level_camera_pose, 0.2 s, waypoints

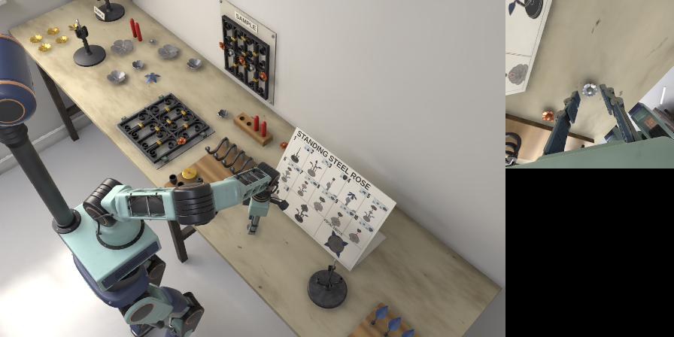R -8 1427 845, -15 99 1, -5 0 -100, 48. Base. Camera 1468, 0 80 60, 100 0 0
R498857461485599501495500400048 B500500500

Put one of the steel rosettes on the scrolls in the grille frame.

R498859461486599501495500400048
